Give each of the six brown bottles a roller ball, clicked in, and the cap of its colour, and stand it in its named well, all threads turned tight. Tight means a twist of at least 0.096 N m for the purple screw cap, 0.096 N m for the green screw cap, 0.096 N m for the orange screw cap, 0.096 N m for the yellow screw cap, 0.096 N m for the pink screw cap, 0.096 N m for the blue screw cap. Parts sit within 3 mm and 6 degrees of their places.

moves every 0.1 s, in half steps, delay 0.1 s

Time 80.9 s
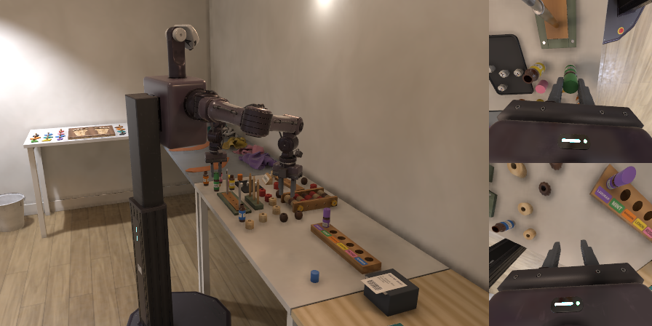C518 R541661642500600500584500446040e507571581 L462685771500600500401500487028e415573811

L498498500500456500500
L498498500500406500500
L498498500500386500500
L498498500500382500500e492512502
L498500500500382498500
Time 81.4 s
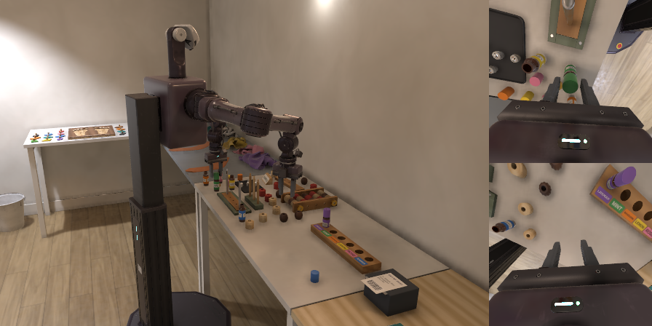C518 R541661642500600500584500446040e507571580 L462685771500600500418500443040e413576811

L498500500500382498500
L498500498500382500500
L498500500500382500500e500510498
L498500500500382500500
L498500500500382500500
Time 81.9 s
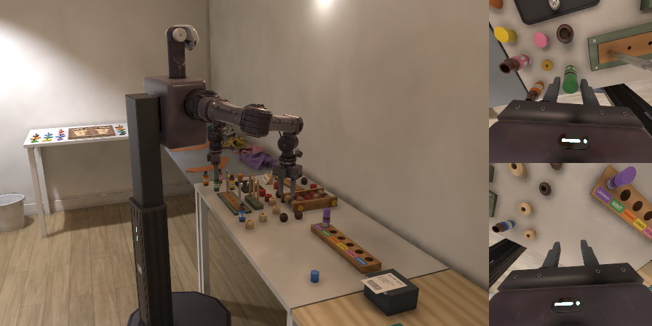C518 R541660642500600500584500446040e507571580 L462685771500600500516500401040e411580811

L498500500500382500500
L498498500500384498500
L498498498500382498500e496506500
L498500498500382500500
L500500500500382500500
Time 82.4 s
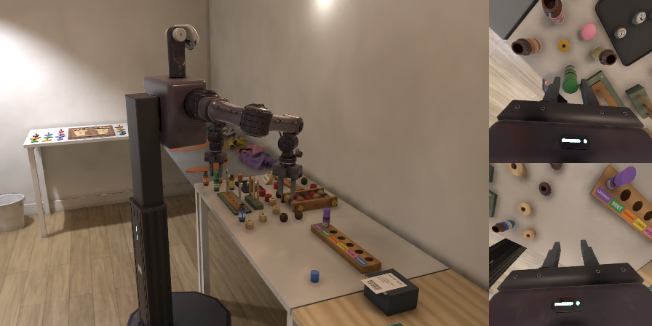C518 R541661642500600500584500446040e507571580 L462685771500600500596500472040e408583811

L498500500500382500500
L498500500498382500500
L496500502500384500461e496506500
L498498502500384500500
L500498500500390500500
